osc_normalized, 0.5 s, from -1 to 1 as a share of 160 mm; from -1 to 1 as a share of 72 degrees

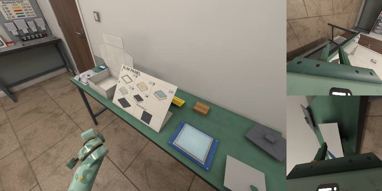R 225 -424 39, 71 -42 -56, -48 29 -83, 48. L 398 260 125, 60 45 -66, 53 40 75, 30. Base. Camera 128 3 647, 74 3 -67, 4 -100 0

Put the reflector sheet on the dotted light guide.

[-0.042, 0.027, 0.063, 0.000, 0.000, 0.000, 1.00, 0.000, 0.000, 0.000, 0.000, 0.000, 0.000, 0.46, 0.000, 0.000, 0.000]
